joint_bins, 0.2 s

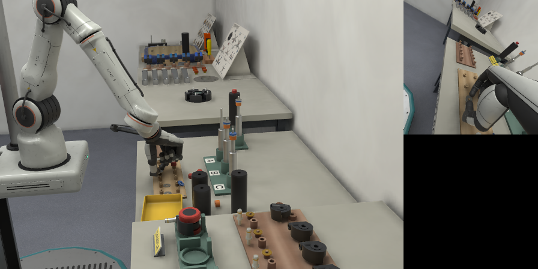R joints 24 14 135 -105 -54 61, 451 -17 17, 2 3 -100, 49 87 4, 5, tips 25 46 155, 25 82 157, 9 62 96, -14 57 86, -30 57 78. Torso joints 397. Base. Camera 425 -1483 701, 11 93 -35, 99 -13 -3

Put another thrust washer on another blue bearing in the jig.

128 123 128 125 125 135 0 128 128 128 128 128 128 128 128 128 128 128 128 128 128 128 128 128 128 128
